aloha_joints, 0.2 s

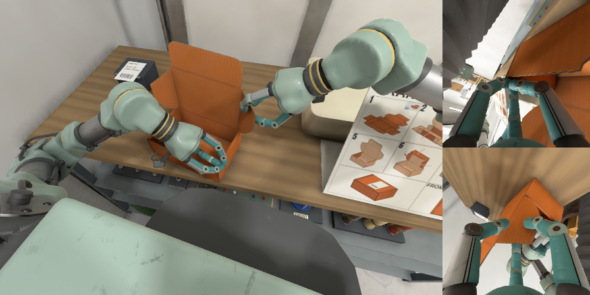R joints 84 28 -75 115 -114 74 65, 445 60 1023, 9 65 -75, -99 1 -12, 30, tips 0 -23 146, 20 11 146, -21 12 146. L joints 28 50 -29 141 -125 92 107, 329 115 920, 9 -68 -72, 42 69 -60, 7, tips 0 -6 139, 4 -14 146, -8 -11 149. Torso joints 341. Base. Head 19 55. Camera 90 24 1364, 54 18 -82, 32 -95 0
[0.495, 0.881, -0.500, 2.469, -2.178, 1.613, 1.875, 0.05, 0.000, -0.006, 0.139, 0.004, -0.014, 0.146, -0.008, -0.011, 0.149, 1.465, 0.487, -1.305, 2.011, -1.986, 1.284, 1.128, 0.21, 0.000, -0.023, 0.146, 0.020, 0.011, 0.146, -0.021, 0.012, 0.146, 0.341, 0.000, 0.000, 0.000, 0.325, 0.966]

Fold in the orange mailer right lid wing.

[0.487, 0.874, -0.522, 2.461, -2.205, 1.613, 1.872, 0.00, 0.000, 0.000, 0.144, -0.001, 0.001, 0.142, 0.003, 0.002, 0.142, 1.504, 0.476, -1.325, 2.013, -1.976, 1.312, 1.072, 0.00, 0.000, 0.003, 0.132, -0.011, -0.007, 0.125, 0.012, -0.007, 0.124, 0.340, 0.000, 0.000, 0.000, 0.324, 0.965]
